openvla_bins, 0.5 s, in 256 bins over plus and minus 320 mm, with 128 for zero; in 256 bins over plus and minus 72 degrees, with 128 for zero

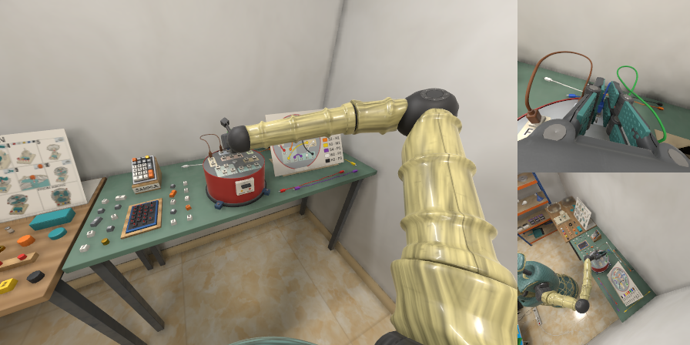R -139 -141 764, -36 -15 92, 92 -22 32, 10. Base. Head -18 34. Camera 496, 0 -83 -56

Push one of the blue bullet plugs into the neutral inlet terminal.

128 129 129 128 128 128 13 128 128 128 128 128
